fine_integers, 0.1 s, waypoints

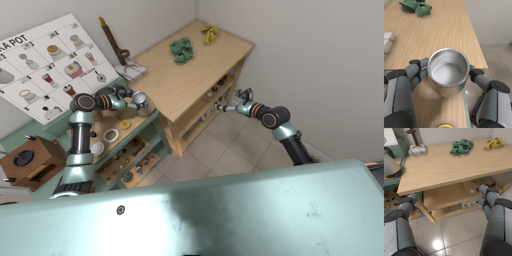R 520 -230 912, 78 43 -45, 48 -88 0, 118, tips 0 -68 145, 12 67 147, -12 67 147. L 595 198 888, 51 -64 -57, -78 -63 0, 71, tips 0 45 145, 12 -41 147, -12 -45 147. Base. Camera 117 -7 1429, 46 -6 -88, -13 -99 0
51974,-23030,91228,-24012,-6150,-14711,11796,0,-6827,14526,1151,6679,14659,-1152,6679,14660,59508,19815,88766,22357,-10721,11608,7093,0,4509,14548,1152,-4093,14681,-1151,-4495,14654,0,0,0

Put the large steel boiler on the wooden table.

51965,-23064,91303,-23946,-6197,-14702,11825,0,-6765,14578,1151,6731,14688,-1152,6731,14688,61568,14885,88545,21866,-11479,11292,5658,0,1495,13968,1151,-1556,14171,-1151,-2299,14421,1,-1,1
